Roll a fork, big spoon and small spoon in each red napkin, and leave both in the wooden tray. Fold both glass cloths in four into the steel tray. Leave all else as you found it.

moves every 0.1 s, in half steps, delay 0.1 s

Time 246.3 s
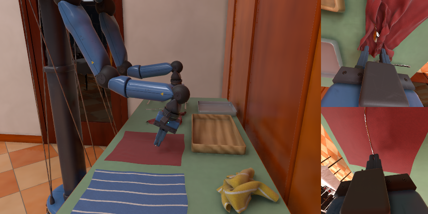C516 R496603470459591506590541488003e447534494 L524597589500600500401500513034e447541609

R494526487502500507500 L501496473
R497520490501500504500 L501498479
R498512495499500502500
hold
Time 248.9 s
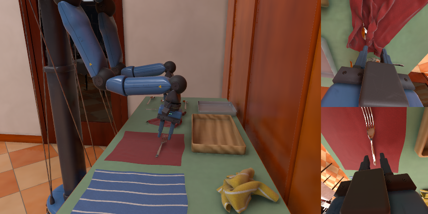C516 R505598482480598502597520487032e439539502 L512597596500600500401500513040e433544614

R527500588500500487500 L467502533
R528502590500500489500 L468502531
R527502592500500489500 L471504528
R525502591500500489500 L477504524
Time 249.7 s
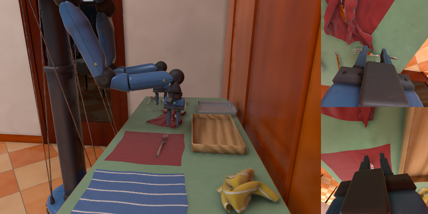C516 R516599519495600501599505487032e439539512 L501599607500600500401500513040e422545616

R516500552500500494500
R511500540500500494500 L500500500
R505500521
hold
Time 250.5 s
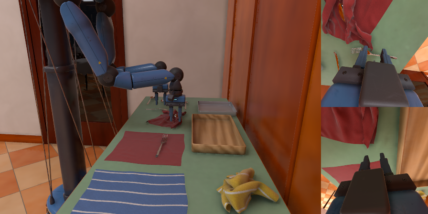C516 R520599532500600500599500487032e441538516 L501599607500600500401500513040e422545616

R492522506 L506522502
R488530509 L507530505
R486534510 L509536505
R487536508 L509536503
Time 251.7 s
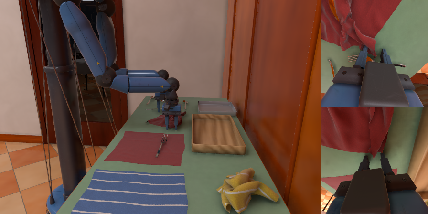C516 R515611536500600500599500487035e438539517 L504611609500600500401500513040e425545616

R500500500
hold
hold
hold
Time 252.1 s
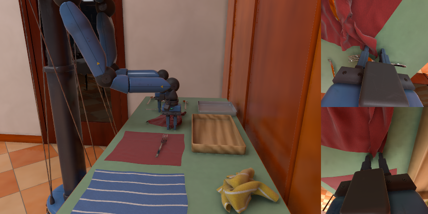C516 R515612536500600500599500487025e438539517 L504611609500600500401500513030e425545616

hold
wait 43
R500500500500500500492 L497500501500500500490
hold
L500502500
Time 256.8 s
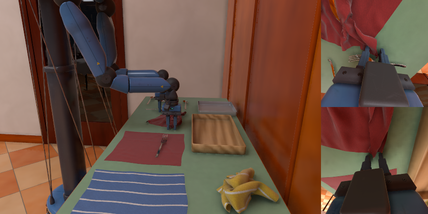C516 R515612536500600500599500487025e438539517 L504611609501600500401501513030e425545616

hold
hold
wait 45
R500500500500500500492 L498500499499500502490
hold
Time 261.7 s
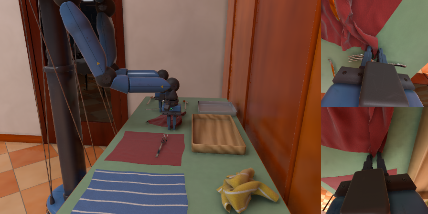C516 R515612536500600500599500487017e438539517 L504611609501600500401501513020e425545616

hold
R500498500
L500502500500500500497
hold
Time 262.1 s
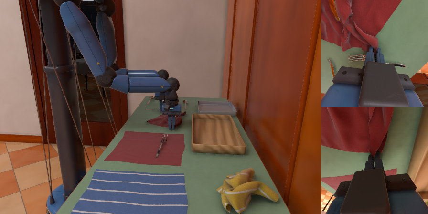C516 R515611536500600500599500487008e438539517 L504611609500600500401500513007e425545616

R500500500500500500495
hold
hold
hold
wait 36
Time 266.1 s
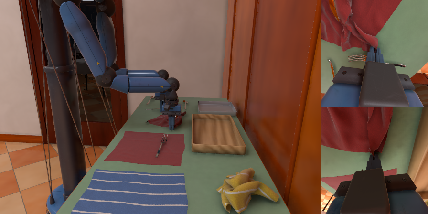C516 R515611536500600500599500487002e438539517 L504611609500600500401500513007e425545616

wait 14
R502488501 L497486497
R504476499 L491472495
R507470498 L487468493500500500495
R507466498 L484472492
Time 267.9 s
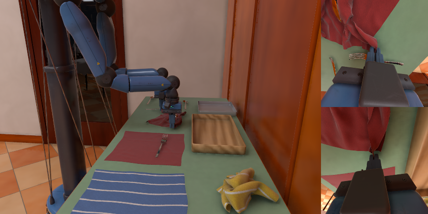C516 R516607535500600500599500487002e439539517 L503607608500600500401500513007e423545616

R508470501 L480484495
R509480499 L479496499
R511490500 L472502501
R511498498 L466504501
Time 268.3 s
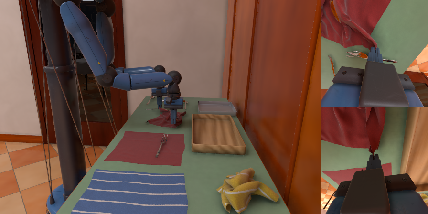C516 R518602535500600500599500487002e440538517 L497605607500600500401500513002e418545616

R511504498 L461504503
R514506496 L458504504
R516506497 L454504503
R516508497 L454506505
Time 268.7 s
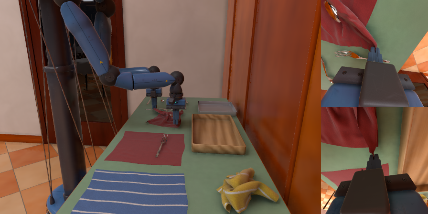C516 R521604535500600500599500487002e444537517 L488606608500600500401500513002e409544618

R517510495 L454506505
R517510495 L454506505
R514510496 L456504504
R514508496 L458504504
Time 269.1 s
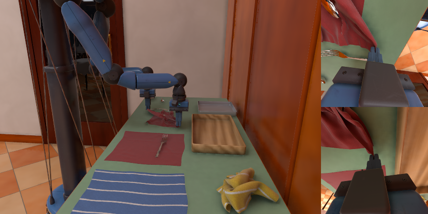C516 R524606534500600500599500487002e447535518 L479607609500600500401500513002e401542618

R514506496 L463504504
R512508496 L467504503
R511506498 L473504503
R509504499 L480502503
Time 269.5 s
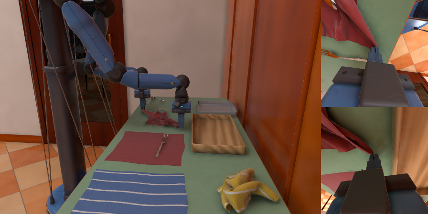C516 R527608533500600500599500487002e450534518 L471608609500600500401500513002e393540620

L487502502
hold
hold
hold
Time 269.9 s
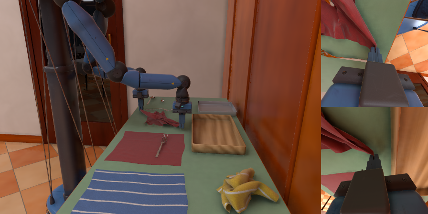C516 R528608533500600500599500487002e451533518 L469608610500600499401500513002e391539620

hold
R501506498 L500506500
R500512500500500500515 L500512500500500500515
R500508500
hold
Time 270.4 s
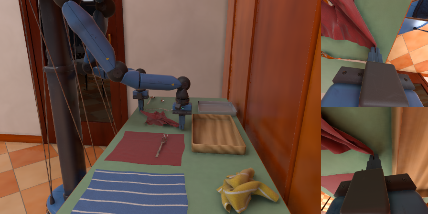C516 R528610533500600500599500487002e452533518 L469610610500600499401500513002e391539620

hold
hold
hold
L500500500
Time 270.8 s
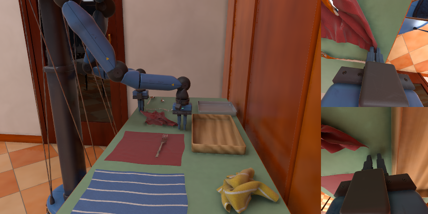C516 R528610533500600500599500487017e452533518 L469610610500600499401500513014e391539620

hold
R500500500500500500517 L500500500500500500517
hold
hold
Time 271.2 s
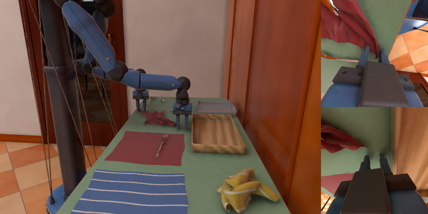C516 R528610533500600500599500487034e452533518 L469610610500600500401500513034e391539620

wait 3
R498496499 L500496500
R496480501 L503480499
R493462502 L504462499
R489450502 L509450499
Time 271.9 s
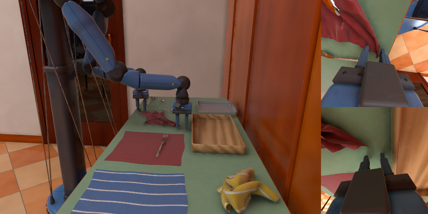C516 R528607533500600500599500487034e450534518 L470607610500600499401500513034e391539620

R484450503 L516450497
R474464508 L522464493
R463482515 L529480489502500501503
R451488525 L539488484
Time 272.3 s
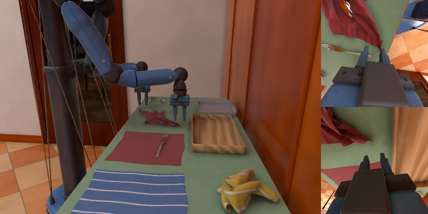C516 R523598534500600500599500487034e443537517 L474598608500600500401500513034e396541620

R438490533 L548488479
R424492541 L556490473
R418492546 L560492468498500499504
R416494547 L561492466
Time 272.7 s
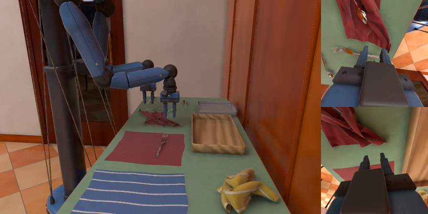C516 R510596541500600500599500487034e434540517 L483596604500600500401500513037e405543619

R415496549 L560492468500500500500
R422496547 L557494471
R430496541502500501506 L552496474500500500503
R444496533 L541496478
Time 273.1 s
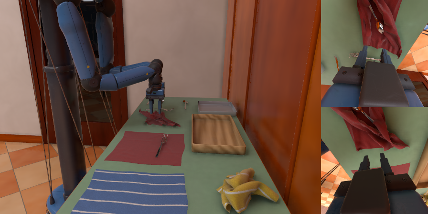C516 R490594553501600500599499487034e418544515 L498594596500600500401500513044e423545616

R458498523 L529496483
R476500513 L516496491
hold
L500500500
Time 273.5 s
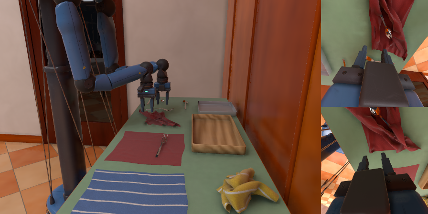C516 R482594557501600500599499487040e415544514 L504594593500600500401500513044e427545614

hold
hold
hold
R498514499 L499514504
R494530498500500500495 L497528509500500500494
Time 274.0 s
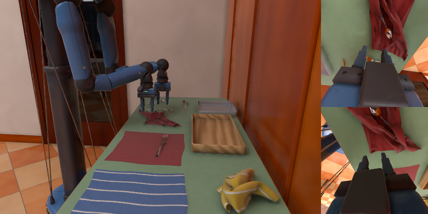C516 R482595557500600501599500487040e415544514 L504595594500600500401500513044e427545615

R491542495 L495540513
R491550495 L495548515
R491552495 L492550516
R493548495 L494546517500500500493
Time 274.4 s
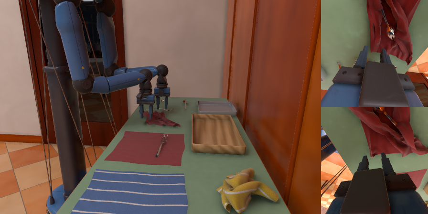C516 R481604556500600500599500487037e414544513 L503604596500600500401500513038e426545615

R494536498500500500495 L496534511
R494524498 L497522508
R498512499 L499512504
hold
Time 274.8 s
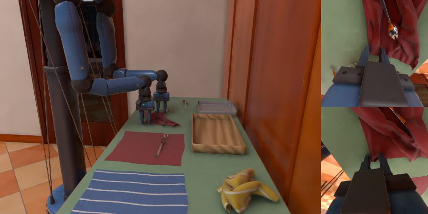C516 R480611556500600500599500487030e413545513 L502611599499600500401499513032e424545615

R498502499
R498502499500500500493 L500498500500500500492
hold
hold
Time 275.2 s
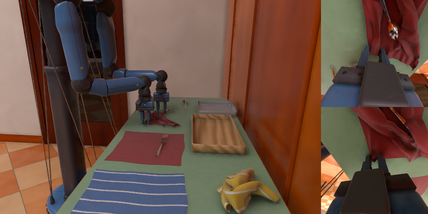C516 R480611556501600500599500487023e412545513 L502611599500600500401500513032e424545615

L500500500
hold
hold
hold
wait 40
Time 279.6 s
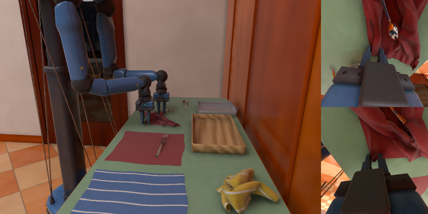C516 R480611556501600500599500487023e412545512 L502611599500600500401500513024e424545615

hold
hold
hold
R498502499499500502492 L500500500500500500492
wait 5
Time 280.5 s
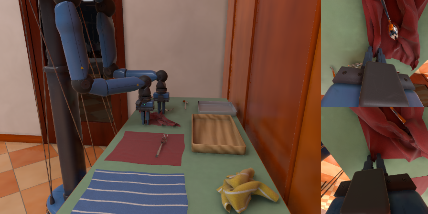C516 R480611556500600500599500487015e413545513 L502611599500600500401500513016e424545615

R498502499500500500494 L500500500500500500493
hold
R498502499499500502497
hold
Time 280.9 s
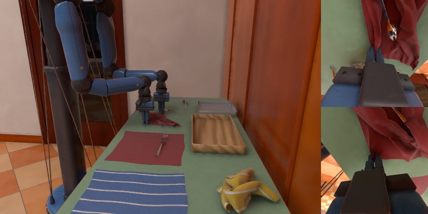C516 R480611556500600500599500487003e413545513 L502611599500600500401500513008e424545615

R498502499500500500506
hold
hold
hold
